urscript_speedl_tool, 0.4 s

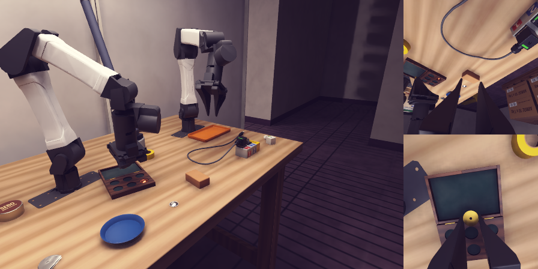R -248 336 691, -8 98 17, 81 -4 59, 24. L 33 221 848, -17 89 -43, 92 -1 -38, 27. Camera 383, -1 33 94, 100 2 0

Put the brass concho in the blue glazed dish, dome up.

speedl(in_tool([-0.017, -0.002, -0.026, -0.02, -0.65, -0.24]), a=5) # right
rq_move(174) # right
speedl(in_tool([0.000, 0.000, 0.000, 0.00, 0.00, 0.00]), a=5) # left
rq_move(161) # left
